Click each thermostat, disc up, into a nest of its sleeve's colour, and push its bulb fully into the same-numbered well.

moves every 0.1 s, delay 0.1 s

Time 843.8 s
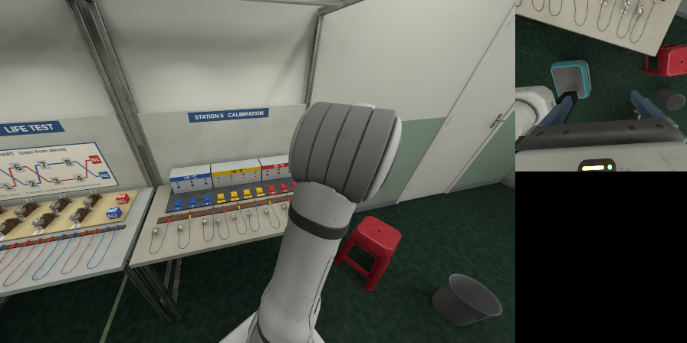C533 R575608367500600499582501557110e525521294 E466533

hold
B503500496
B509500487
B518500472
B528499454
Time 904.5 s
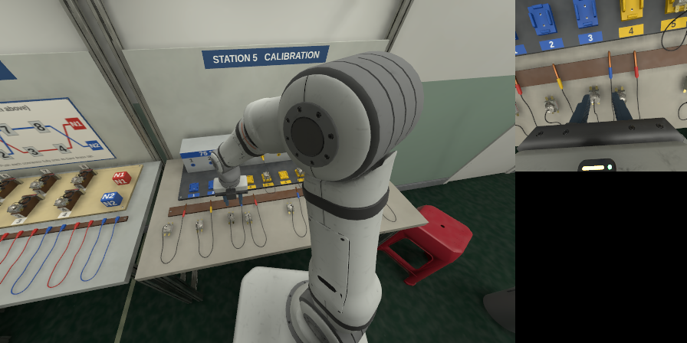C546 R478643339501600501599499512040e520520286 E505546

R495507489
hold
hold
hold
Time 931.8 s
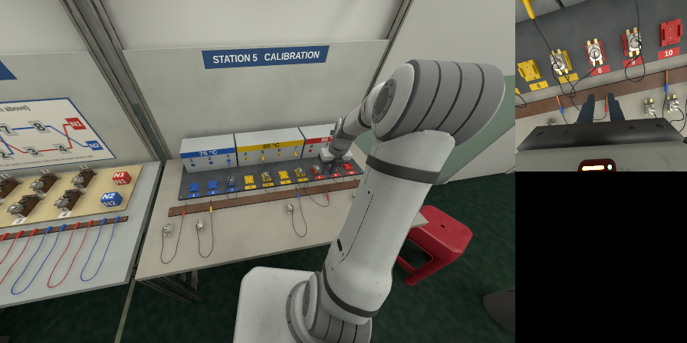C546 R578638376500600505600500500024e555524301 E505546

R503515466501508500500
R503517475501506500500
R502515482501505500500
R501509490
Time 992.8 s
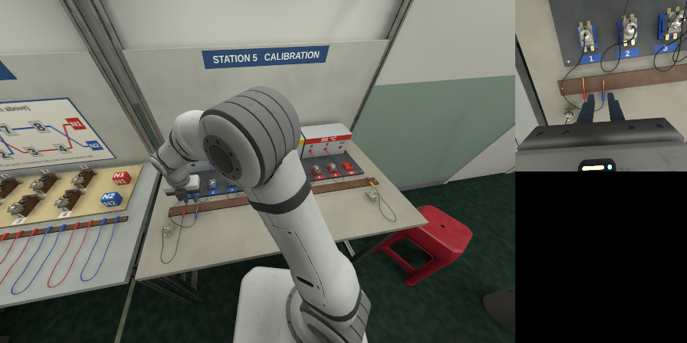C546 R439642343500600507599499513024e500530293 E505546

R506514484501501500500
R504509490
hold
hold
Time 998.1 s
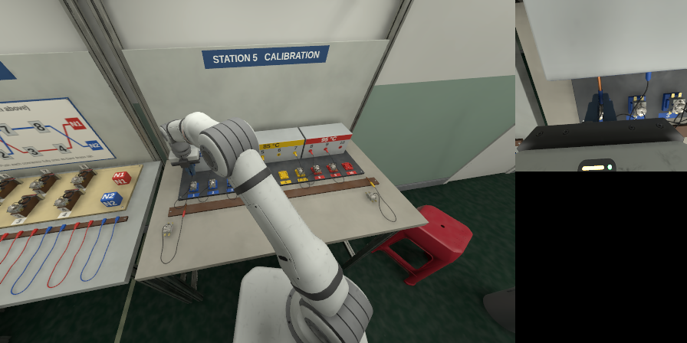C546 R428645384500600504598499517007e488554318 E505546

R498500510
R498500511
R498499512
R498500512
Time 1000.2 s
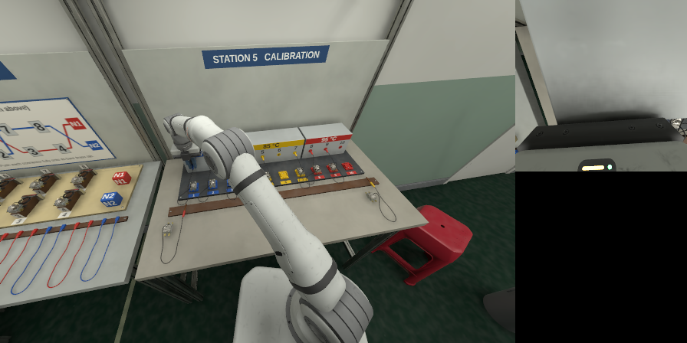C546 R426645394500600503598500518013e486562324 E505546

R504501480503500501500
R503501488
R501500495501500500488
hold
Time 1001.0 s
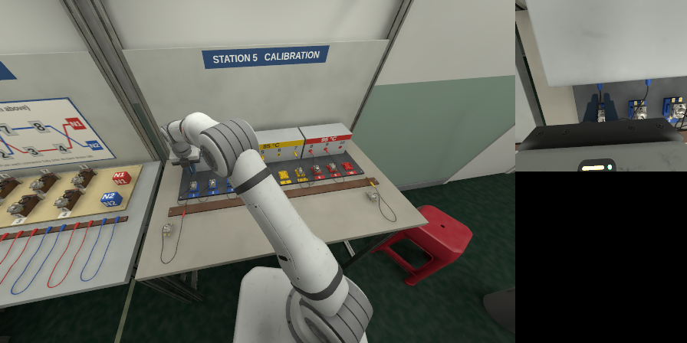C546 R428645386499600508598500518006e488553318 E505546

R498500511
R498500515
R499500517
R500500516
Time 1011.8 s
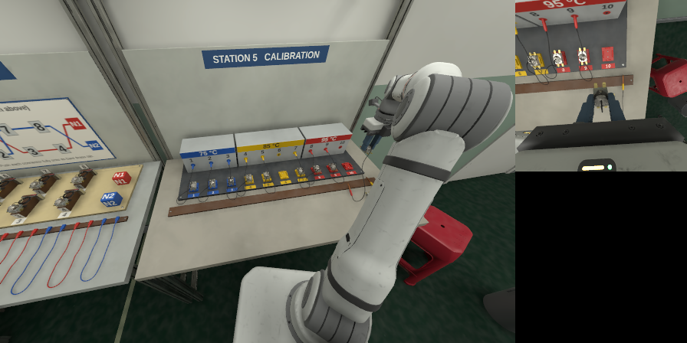C546 R614614389500600499598500518025e570532311 E505546

R507545534
R505539525
R503534517
R502533512
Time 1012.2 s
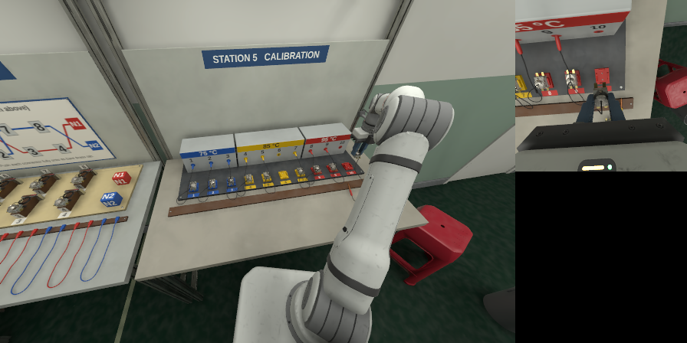C546 R617634404500600499598500518025e576547327 E505546

R501530508
R500524504
R499514501
hold
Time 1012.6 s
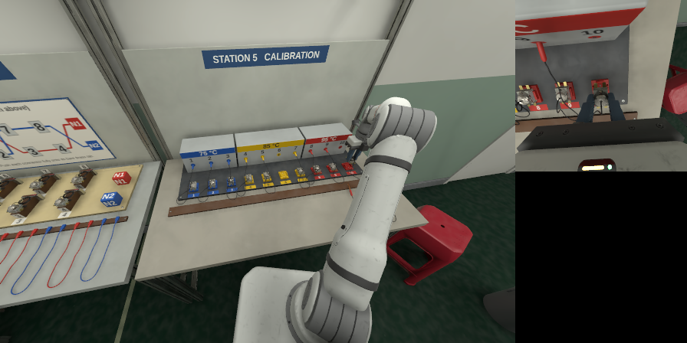C546 R618646407500600499598500518025e578552330 E505546

R500500500
hold
hold
hold
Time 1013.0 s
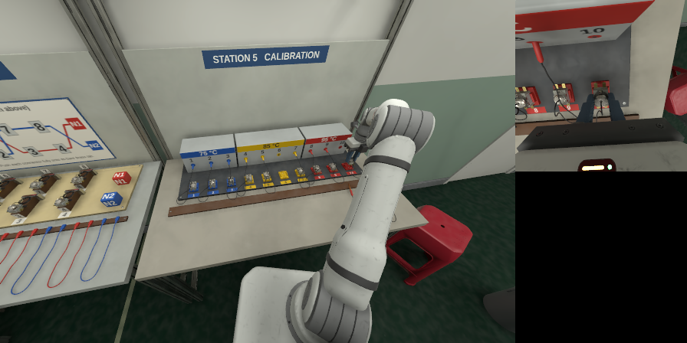C546 R618646407500600499598500518025e578552330 E505546

hold
R500504499
R500509499500500501500
R500512499
R500512500
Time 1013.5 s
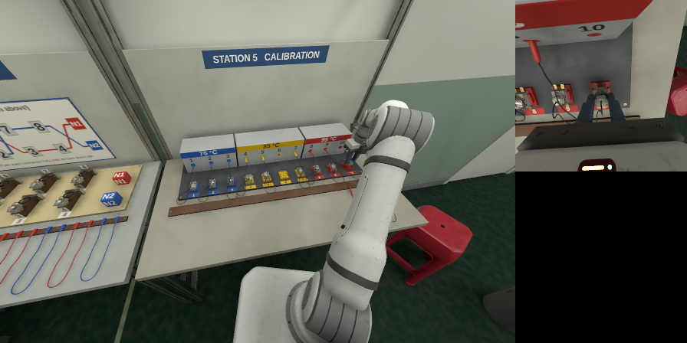C546 R618648407499600499598501518025e578553331 E505546

R500511500
R500512499
R500513500
R500515501
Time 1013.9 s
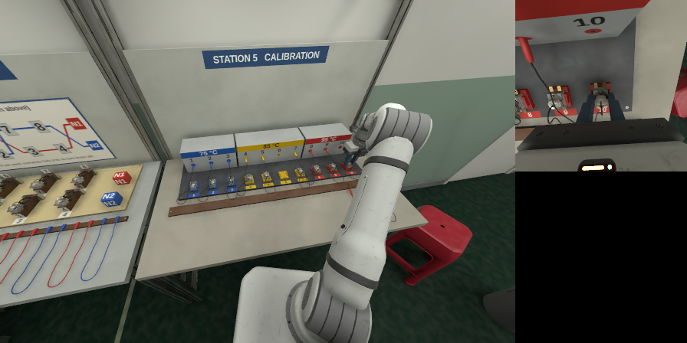C546 R618651407499600499598501518025e579554332 E505546

R500516501
hold
R500515501
hold
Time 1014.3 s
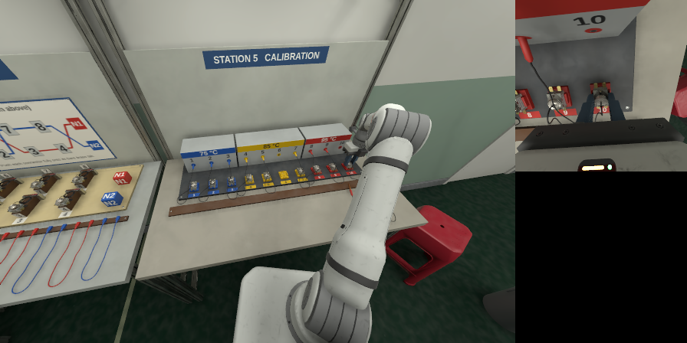C546 R618652407500600499598501518025e579554333 E505546

hold
R500508501
R500502501
R500501501
R500501501500500500511
R500500501
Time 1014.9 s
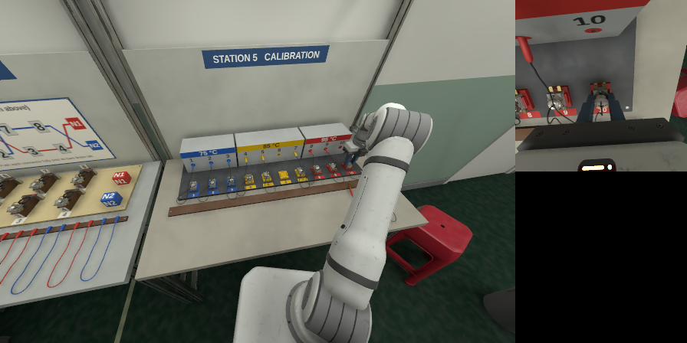C546 R618651406499600499598501518025e579554331 E505546

hold
R500499501
R500496500
R500486499
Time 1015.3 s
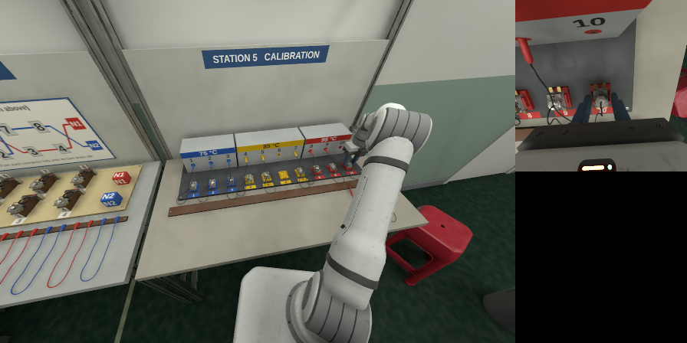C546 R618651406499600499598501518036e579554331 E505546

R500475498
R500468494
R498469489500501500488
R495479477501505500500
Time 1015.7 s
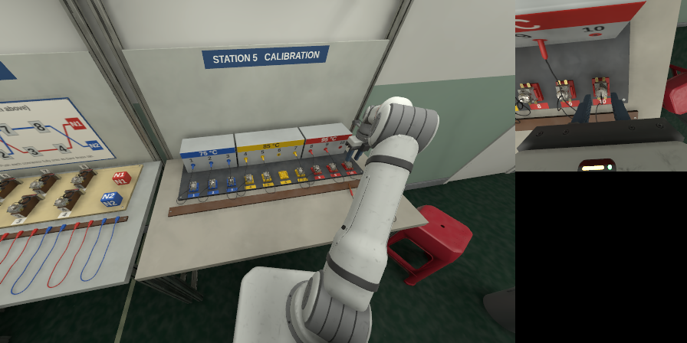C546 R618642405500600499598501518036e578550329 E505546

R491490465502509500500
R489498452503512500500
R487501446503513500500
R487503447503513500500
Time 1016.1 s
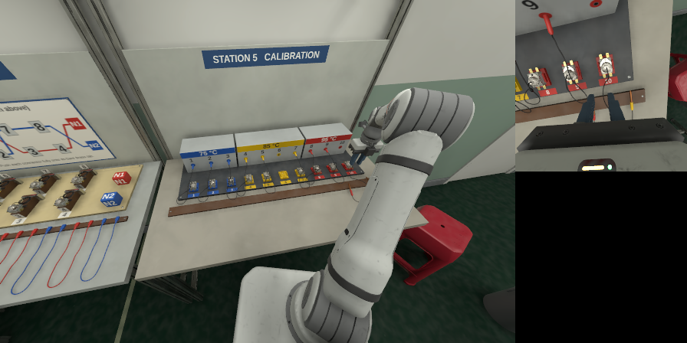C546 R613638387500600503600500503024e572535314 E505546

R488506453503513500500
R490511460502511500500
R492515466502508500500
R494516474501506500500
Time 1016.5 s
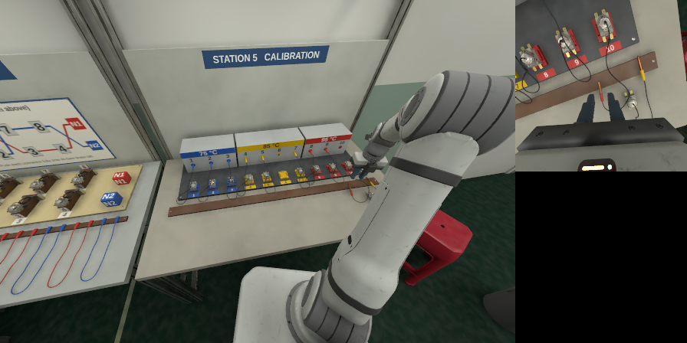C546 R609641372501600507599500489024e569528304 E505546

R496515481501505500500
R497510490
R499504496
hold
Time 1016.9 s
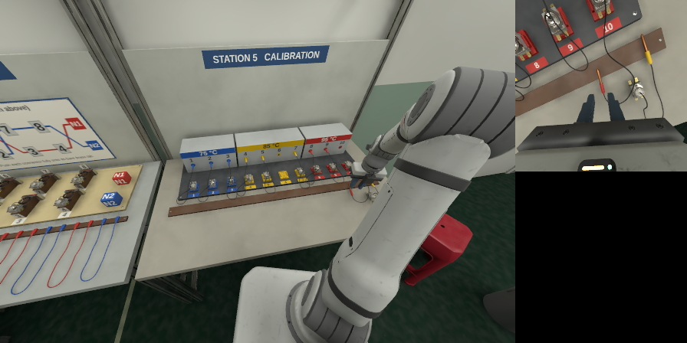C546 R608646365502600508599500483024e568527301 E505546

hold
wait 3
R500504501503498500493
R501509502506495500500
R502514502510493499500
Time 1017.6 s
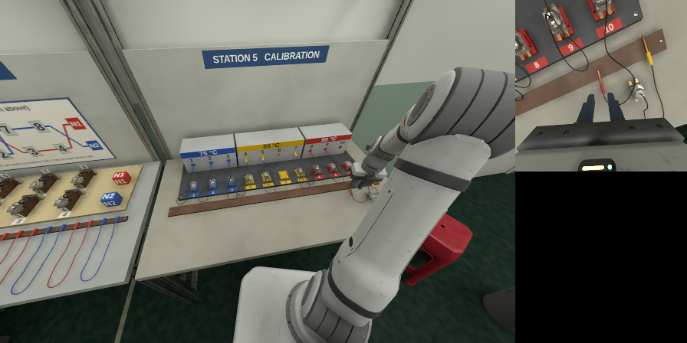C546 R608647366501599511599500485024e569527301 E505546

R502516502511491499500
R502516502510492499500
R502515502507494499500
R501515501
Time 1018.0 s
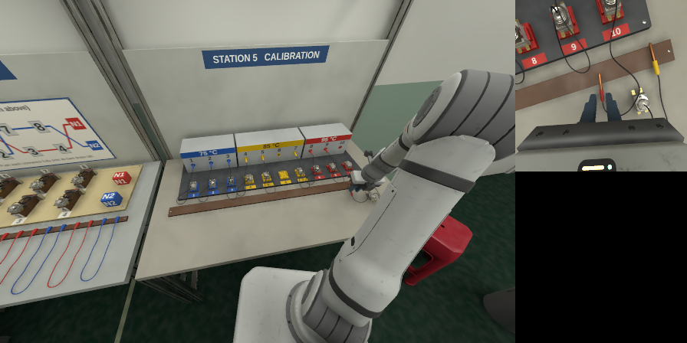C546 R609654367500597525600500497017e572528301 E505546

R500515500
R500510500501500500500
hold
hold
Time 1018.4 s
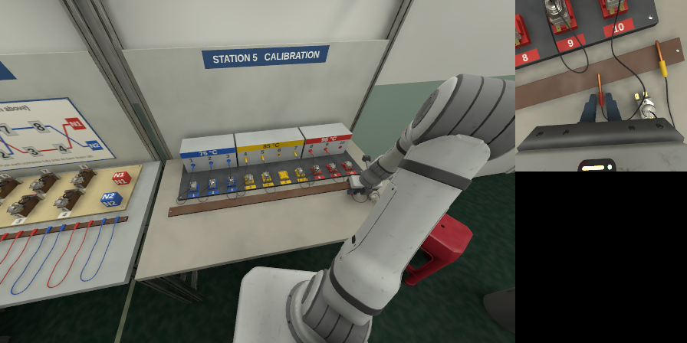C546 R609658367500596526600500498017e573529303 E505546

R500499500500500500483
hold
hold
hold
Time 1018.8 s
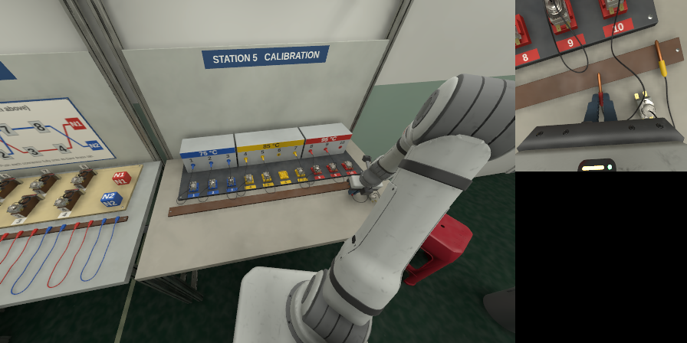C546 R609658367500596527600500498007e573529303 E505546

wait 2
R500488500
R500475501
R501462504
R502459509499500500500
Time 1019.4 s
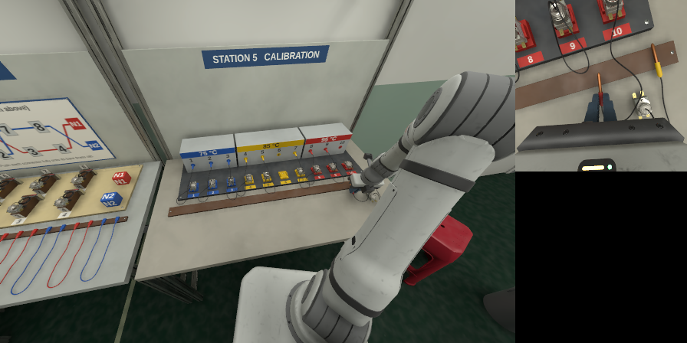C546 R609654367500596527600500498007e571528301 E505546

R504465522497497500500
R506477534494494500500
R509489546493492500500
R511494553492491500500
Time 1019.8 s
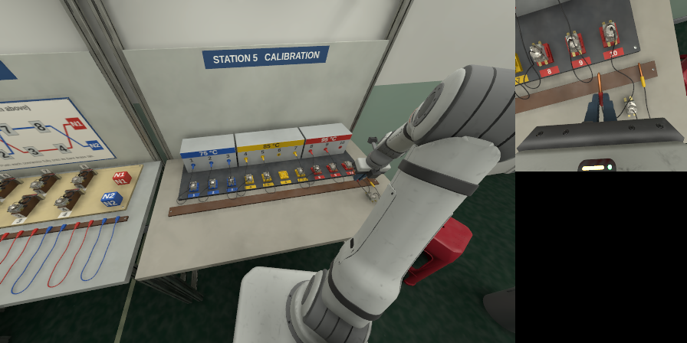C546 R611640377499598521600500503007e570528303 E505546

R511496556492491499500
R511498556493491499500
R508503551495493499500
R506508545497496500500
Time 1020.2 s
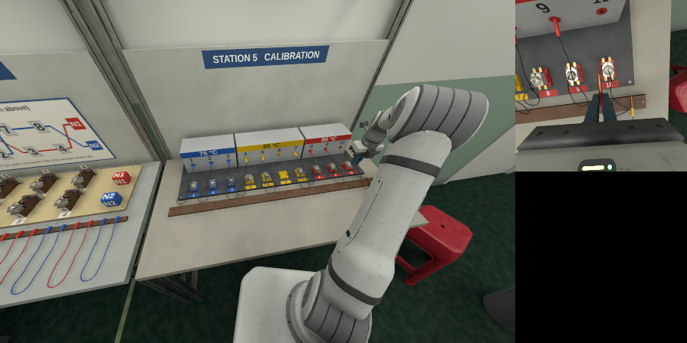C546 R615638399498599510599500515007e576542321 E505546

R502513539
R501516534
R499512527
R498506521
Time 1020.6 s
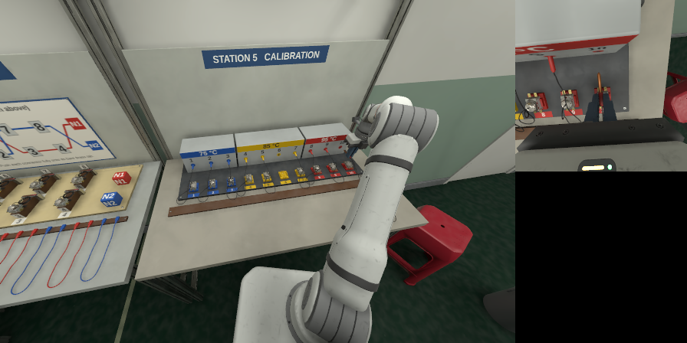C546 R616644414498600508598501517007e578554332 E505546

R498501512
hold
hold
hold
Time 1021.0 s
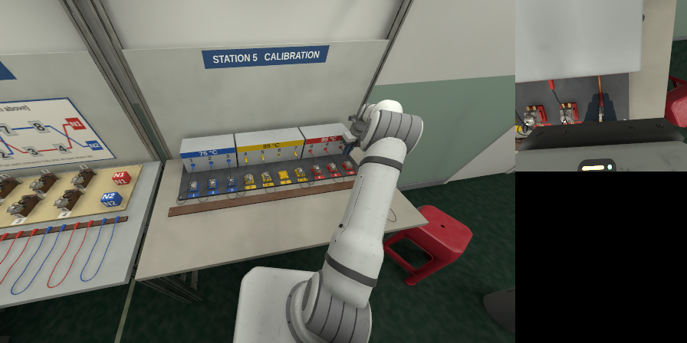C546 R615645418498600508598501517007e578556334 E505546

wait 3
R499500502
R499500504499499500500
R498500508
R498500510
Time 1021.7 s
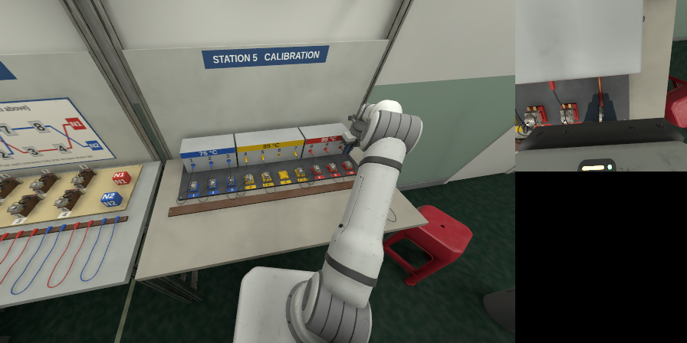C546 R615645419498600508598501518007e578557335 E505546

R497500511
R497500512
R497500512
R497500513501500500500
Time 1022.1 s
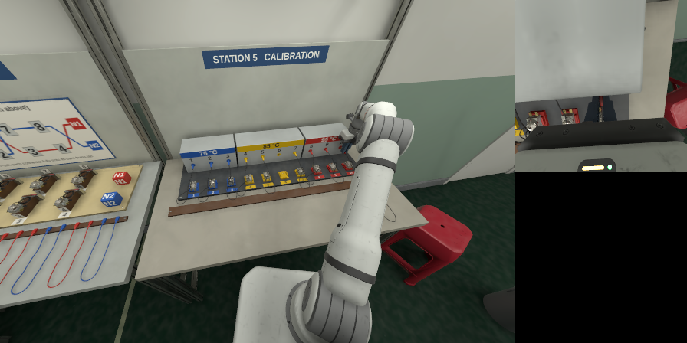C546 R614645423498600507598501518007e578561338 E505546

R497500514
R497500516
R496500518
R496500518
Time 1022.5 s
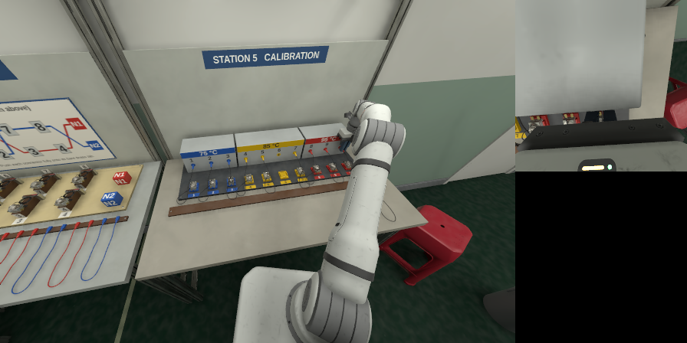C546 R614645428498600505598501518007e578567342 E505546

hold
R498500509
hold
hold
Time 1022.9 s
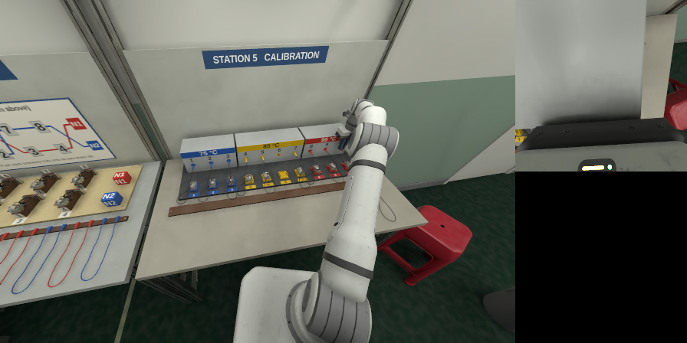C546 R613645430498600505598501518007e578569343 E505546

R499500506
R499500504
R499500503
R499500503503500500516
R499500503502500500500
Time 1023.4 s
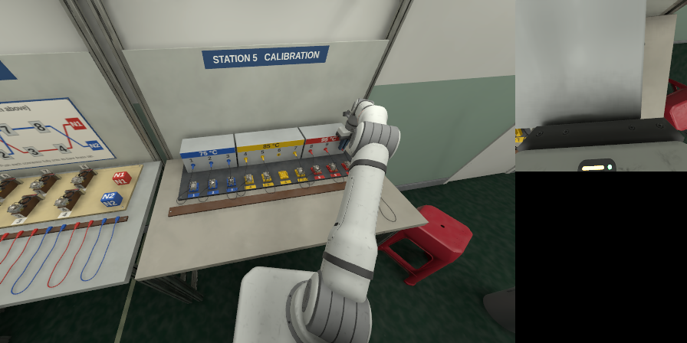C546 R613645429498600506598501518007e578568342 E505546

R499500502
hold
R502498501
R504490495
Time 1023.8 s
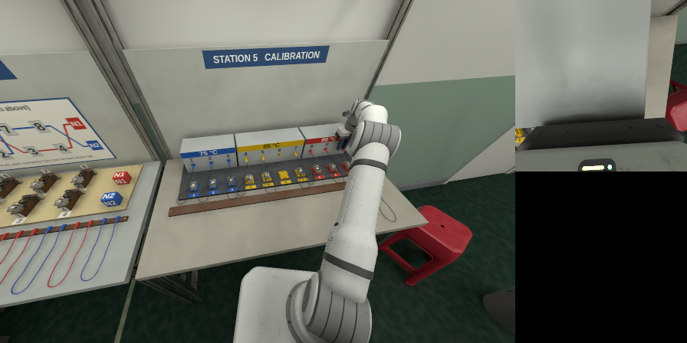C546 R613645429498600507598501518022e578567342 E505546

R505482486
R507480472
R509486461499500500518
R511493451498500500500
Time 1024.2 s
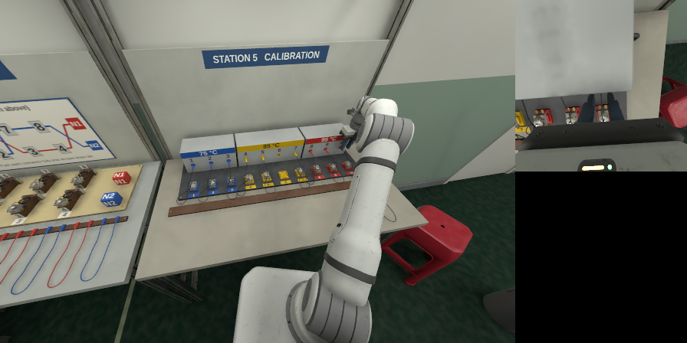C546 R616639420498600507598500518023e577556334 E505546

R512496445498500500500
R513498442498500499500
R512499442497500499500
R512500443497500499500
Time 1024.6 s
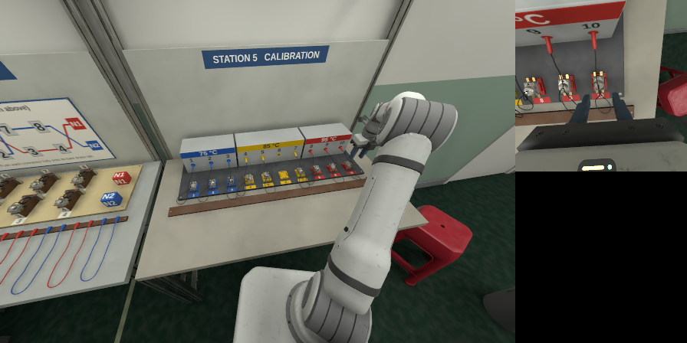C546 R620638400499600505598500518041e577545324 E505546

R513501443497500500500
R512504446497500500500
R511509451497500500500
R509514455
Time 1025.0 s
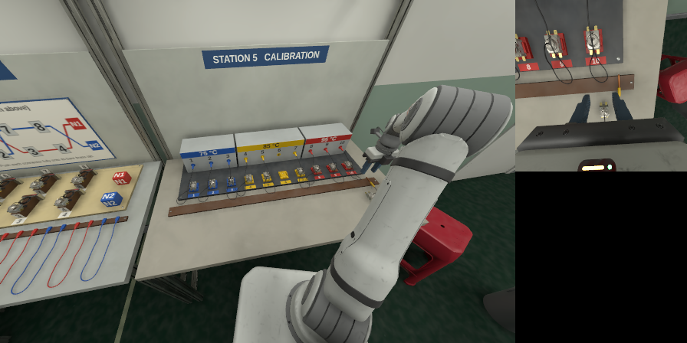C546 R624639378499600502598501518041e577536311 E505546

R509516458498500499500
R507514466498500499500
R505511477
R503507488
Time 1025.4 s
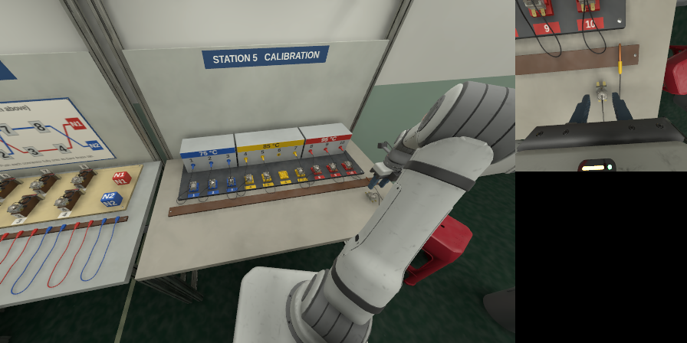C546 R628644363500600500598500518041e578532305 E505546

hold
hold
hold
hold
R500507500
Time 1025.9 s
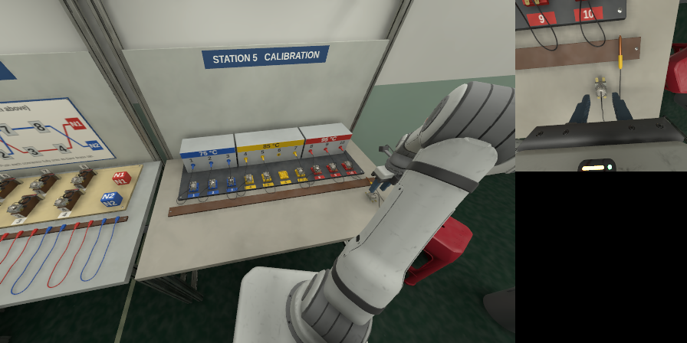C546 R628646361500600499598500518041e579532304 E505546

R501515500
R501521499
R500521499
R499518499
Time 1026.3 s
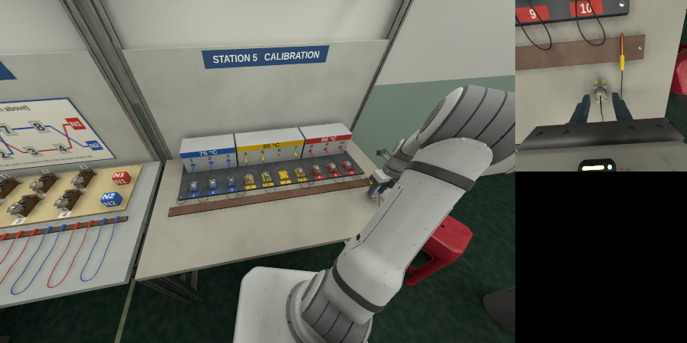C546 R628652360500600499598500518041e581534305 E505546

R500514500
R500508500
hold
R500500500
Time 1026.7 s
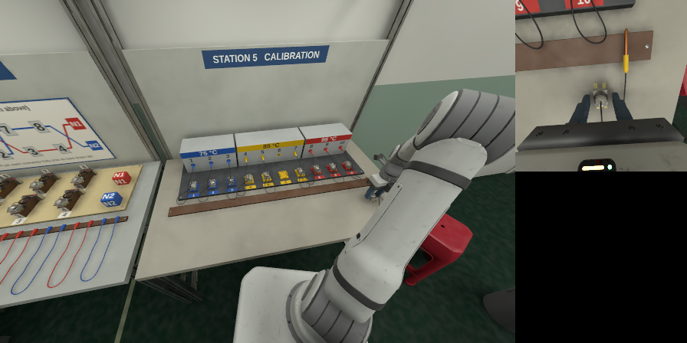C546 R628657360500600499598500518041e583536308 E505546

R500499500500500500473
hold
hold
R500500500
hold
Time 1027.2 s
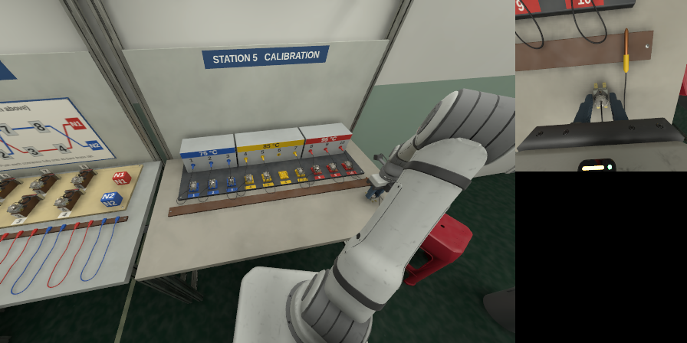C546 R628656360500600499598500518027e583536308 E505546

hold
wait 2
R500488502
R500474504
R500455508
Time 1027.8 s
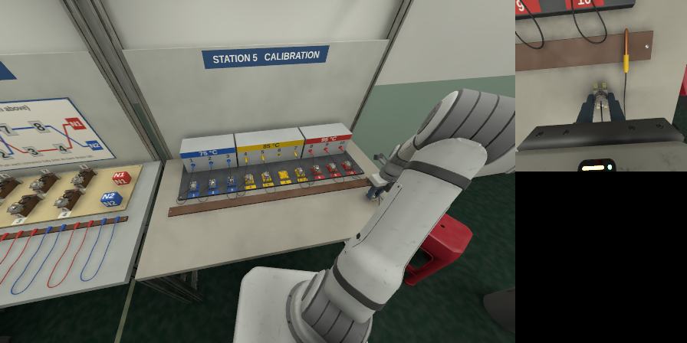C546 R628654361500600499598500518025e581534306 E505546

R500445513
R503437523
R506436531502500501500
R508437537505500501500
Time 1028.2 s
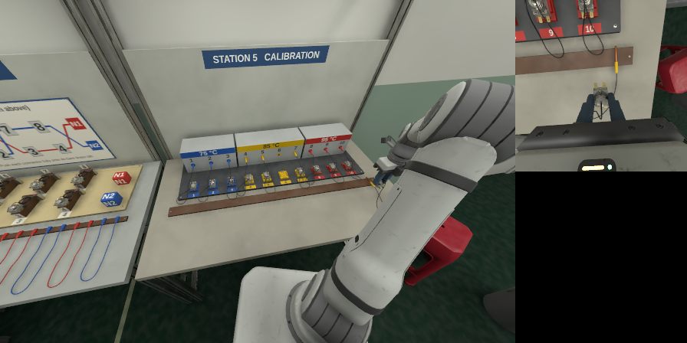C546 R629635366500600499598500518025e577531303 E505546

R508437540507500501500
R508437541509500502500
R508437541510500502500
R508434536511500502500
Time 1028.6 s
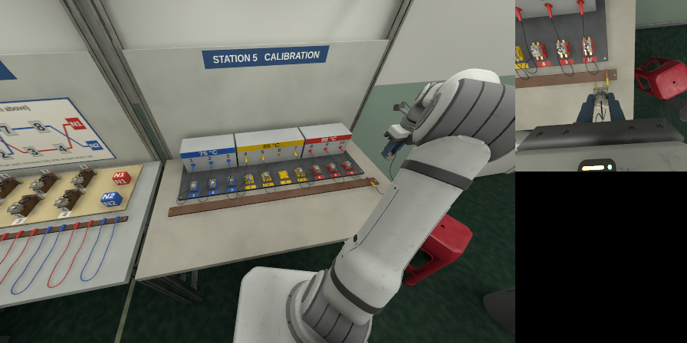C546 R632609382498600508598500518025e577531305 E505546

R506431531511500502500
R504428522511500502500
R502428515510500502500
R494432508507500501500
